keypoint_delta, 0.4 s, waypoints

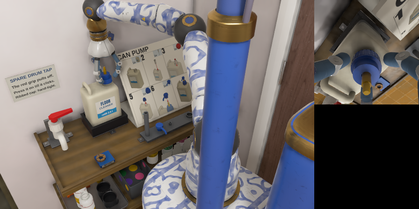R -212 563 961, 1 100 0, 69 0 -72, 52, tips 0 -34 147, 30 17 147, -30 17 147. Base. Camera 781, -2 59 81, 100 3 0

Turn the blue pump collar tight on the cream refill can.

R502512500488500496508500504i500500500m500500500 B500500500
